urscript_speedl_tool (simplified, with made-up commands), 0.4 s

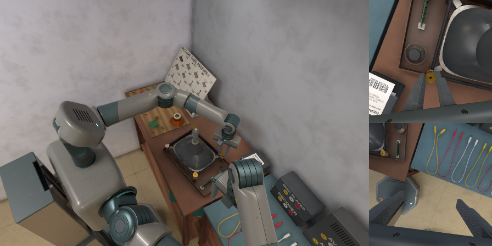R 161 766 268, 0 100 0, 63 0 -78, 128. L 230 1051 678, 0 100 0, -88 0 47, 24. Base. Camera 1144, 1 76 65, 100 -2 0

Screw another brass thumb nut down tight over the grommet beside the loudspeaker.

right: speedl(in_tool([0.000, 0.000, 0.000, 0.00, 0.00, 0.00]), a=5)
right: rq_move(0)
left: speedl(in_tool([0.001, 0.000, 0.000, 0.00, 0.00, 1.94]), a=5)
left: rq_move(225)
set_base([0.000, 0.000, 0.000])
